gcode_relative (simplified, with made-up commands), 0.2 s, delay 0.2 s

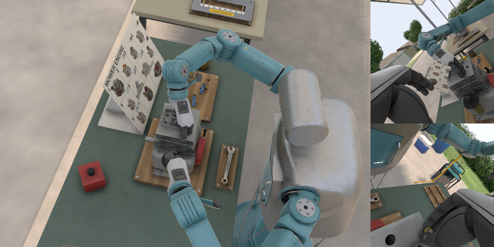R 481 -28 1015, 1 -1 -100, -40 91 -2, 6, tips 15 36 124, 21 57 125, 4 58 125. L 479 211 1127, 13 -32 -94, -35 87 -34, 82, tips 15 2 125, 21 -96 126, 4 -96 125. Base. Camera 459 779 2169, 1 -59 -81, -99 -14 9

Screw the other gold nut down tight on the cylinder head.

T1 G91 G1 X-0.1 Y0.8 Z0.1 A0.0 B0.3 C-21.1 S0.0
